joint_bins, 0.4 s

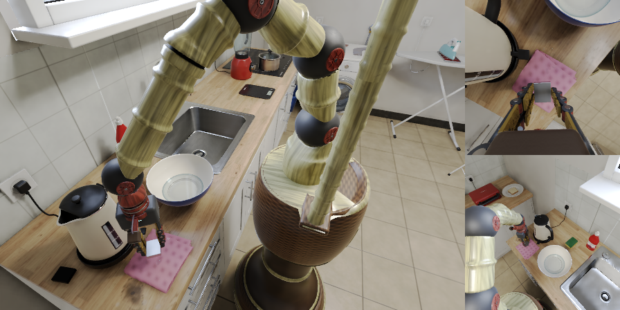R joints -48 16 33 94 0 37 101, 394 406 1006, 0 -1 -100, -80 -60 0, 39. Torso joints 326. Camera 49 652 1645, 28 -71 -65, -93 -37 0

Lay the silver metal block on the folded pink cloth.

127 130 129 127 125 126 134 53 128
